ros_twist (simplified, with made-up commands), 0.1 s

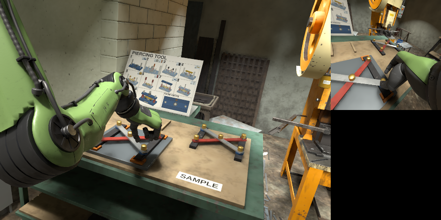R 422 -348 88, 28 15 -95, 60 -80 5, 14, tips 15 26 124, 15 67 125, 7 43 74, -10 40 66. Base. Camera -205 -603 427, 90 28 -34, 34 -94 10

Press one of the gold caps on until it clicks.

twist: {linear: {x: 0.000, y: 0.000, z: 0.000}, angular: {x: -0.34, y: 0.59, z: 0.41}}
gripper: {position: 0.014}
thumb: {thumb_x: 0.000, thumb_y: 0.000, thumb_z: 0.000}
index: {index_x: 0.000, index_y: 0.000, index_z: 0.000}
middle: {middle_x: 0.000, middle_y: 0.000, middle_z: 0.000}
ring: {ring_x: 0.000, ring_y: 0.000, ring_z: 0.000}
cmd_vel: {linear: {x: 0.000, y: 0.000}, angular: {z: 0.00}}
